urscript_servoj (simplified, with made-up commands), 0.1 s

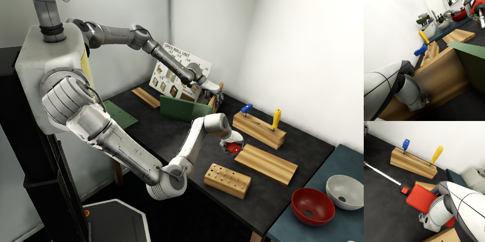R joints 35 22 -50 88 16 -69 53, 666 -73 834, -7 4 -100, 99 12 -6, 0, tips 17 38 130, 24 59 133, 5 43 125, -12 54 127. L joints 54 53 -86 75 76 -6 4, 744 310 825, 17 -11 -98, -80 57 -21, 9, tips 16 -32 133, 26 -57 136, 5 -58 135, -12 -59 132. Torso joints 822. Base. Camera 204 -923 1736, 21 76 -61, 96 -27 0
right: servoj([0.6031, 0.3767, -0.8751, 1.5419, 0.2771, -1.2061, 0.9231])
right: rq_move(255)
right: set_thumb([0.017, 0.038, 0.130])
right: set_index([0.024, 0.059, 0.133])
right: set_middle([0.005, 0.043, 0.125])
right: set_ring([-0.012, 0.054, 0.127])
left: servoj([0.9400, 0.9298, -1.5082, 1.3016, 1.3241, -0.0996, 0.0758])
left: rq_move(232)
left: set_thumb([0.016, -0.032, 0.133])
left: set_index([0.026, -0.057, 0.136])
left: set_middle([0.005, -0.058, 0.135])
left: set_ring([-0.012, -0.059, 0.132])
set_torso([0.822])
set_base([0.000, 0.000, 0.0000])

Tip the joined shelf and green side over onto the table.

right: servoj([0.5414, 0.3088, -0.8102, 1.5080, 0.4007, -1.2858, 1.0296])
right: set_thumb([0.009, 0.058, 0.123])
right: set_index([0.023, 0.049, 0.129])
right: set_middle([0.005, 0.039, 0.122])
right: set_ring([-0.011, 0.053, 0.127])
left: servoj([0.9380, 0.9136, -1.5314, 1.2776, 1.3531, -0.0772, 0.0571])
left: rq_move(255)
left: set_thumb([0.020, -0.068, 0.119])
left: set_index([0.020, -0.034, 0.125])
left: set_middle([0.005, -0.047, 0.129])
left: set_ring([-0.012, -0.051, 0.129])
set_torso([0.821])
set_base([0.000, 0.000, -0.0003])
